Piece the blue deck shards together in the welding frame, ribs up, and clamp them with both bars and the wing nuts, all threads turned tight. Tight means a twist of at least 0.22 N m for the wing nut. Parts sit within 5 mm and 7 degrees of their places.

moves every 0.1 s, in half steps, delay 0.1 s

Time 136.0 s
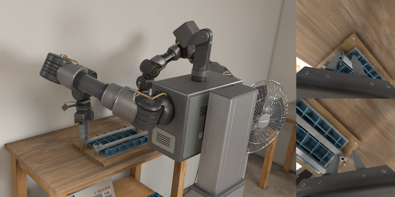C520 R495685677486599498485500599039e553585705 L437685622504600499520500598038e419591569

R491502541505476475500 L503502540501478507500
R519500543504472489500 L531500535501476503500
R543500533502472497500 L549500518500474500500
R555500512500472500500e538482519 L556498495500474500500
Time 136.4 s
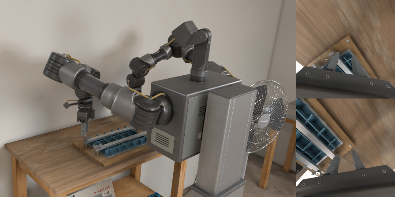C520 R493685683500600500472500596038e544584699 L437685628500600500508500600038e421591575

R551500494500474500500 L549500477500476500500
R536500472500474500500 L526500462500478500500
R515500458500474500500 L500502454501476498500
R490500448501474498500 L474500456499476497500
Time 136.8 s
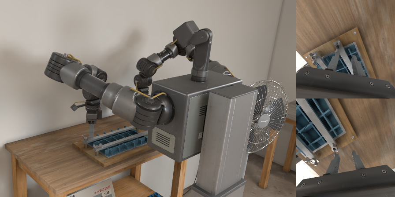C520 R502685682500600500454500589037e550581702 L446685625499600500490500600038e421591575

R467500449500474500500 L456500464498476499500e483498456
R449500460500474500500 L440500480498478499500e487498465
R442500477500474500500 L437500497500478500500
R444500498500474500500 L447502516500478500500
